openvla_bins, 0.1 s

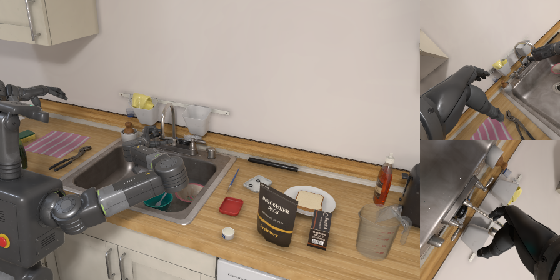R -200 -13 1639, 83 -15 53, -54 -38 75, 85, tips 15 -4 124, 24 97 125, 6 97 125, -10 40 66, -22 39 60. L -640 -134 1527, 39 59 71, -63 73 -27, 96, tips 15 12 123, 21 -106 124, 4 -106 125, -13 -107 122, -28 -104 102. Base. Camera 865, 2 -90 -45

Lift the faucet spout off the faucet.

134 128 122 128 128 128 226 128 128 128 128 128 128 128 128 128 128 128 128 128 128 128 128 128 128 128 128 128 255 128 128 128 128 128 128 128 128 128 128 128 128 128 128 128 128 128 128
